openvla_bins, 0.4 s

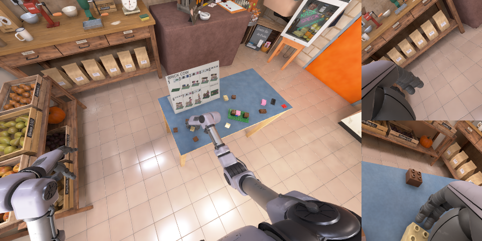R 87 56 900, 0 47 88, -94 -30 16, 42, tips 15 18 124, 23 76 126, 5 75 126, -11 40 66, -27 38 59. L -457 180 510, 0 47 88, 39 81 -43, 96, tips 15 12 123, 26 -105 124, 5 -106 125, -16 -106 122, -40 -102 103. Base. Head -23 62. Camera 842, 0 -47 -88

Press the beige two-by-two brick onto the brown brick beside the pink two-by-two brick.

128 129 129 128 127 126 99 128 132 128 128 124 128 128 125 128 128 128 128 128 128 128 128 128 128 128 128 128 255 128 128 128 128 128 128 128 128 128 128 128 128 128 128 128 128 128 128 128 128
